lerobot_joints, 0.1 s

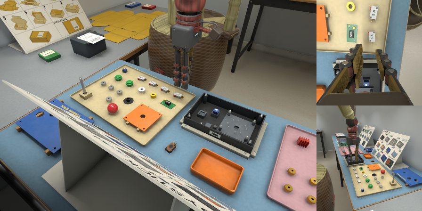R joints -40 -4 39 114 1 31 116, 337 264 92, 0 1 -100, -97 -24 0, 27. Torso joints 247. Camera 764 599 457, -51 -55 -66, -72 69 -1
{"j1.pos": -40.3, "j2.pos": -3.8, "j3.pos": 38.6, "j4.pos": 113.5, "j5.pos": 0.9, "j6.pos": 31.0, "j7.pos": 115.8, "grip.pos": 20, "t1.pos": 247.5}

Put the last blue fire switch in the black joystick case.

{"j1.pos": -32.2, "j2.pos": -7.3, "j3.pos": 39.5, "j4.pos": 118.0, "j5.pos": -0.1, "j6.pos": 29.5, "j7.pos": 107.5, "grip.pos": 21, "t1.pos": 247.4}
